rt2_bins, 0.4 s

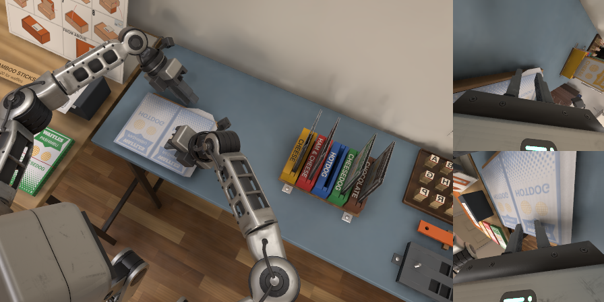R 471 127 50, -14 65 -75, 16 -73 -67, 25. L 606 196 51, 14 -66 -74, 16 -73 67, 27. Base. Camera 254 -224 906, 32 26 -91, 63 -77 0

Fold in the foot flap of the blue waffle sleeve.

0 126 126 110 127 128 128 198 129 129 123 128 128 130 192 128 128 128
